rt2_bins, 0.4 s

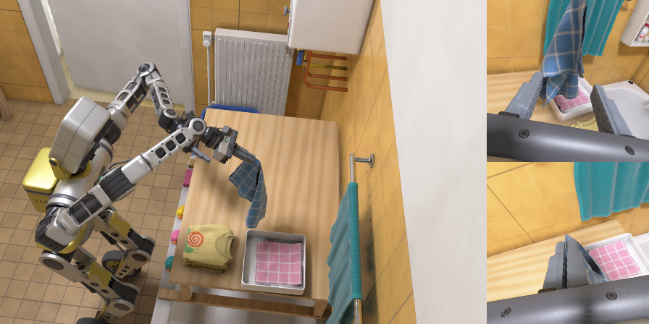R 609 106 1251, 87 0 -49, -1 -100 -2, 2. L 469 176 1159, 89 -42 -19, -43 -90 -1, 60. Base. Camera 720 -892 2484, -8 62 -78, 98 18 4

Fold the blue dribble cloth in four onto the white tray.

0 129 128 128 127 130 120 255 128 123 126 125 126 134 117 128 128 128
